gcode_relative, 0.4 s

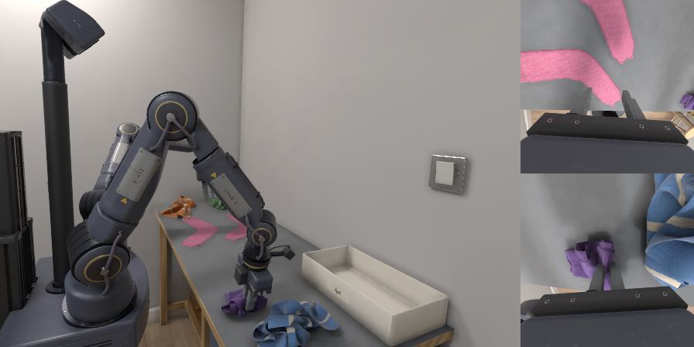R 397 -260 792, -1 25 -97, 1 -97 -25, 11. L 474 351 932, 3 -25 -97, 13 -96 26, 55. Base. Camera 94 -906 1231, 44 89 -14, 90 -44 4

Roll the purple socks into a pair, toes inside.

T1 G91 G1 X0.2 Y4.2 Z6.3 A-4.0 B-0.4 C-0.3 S5.7
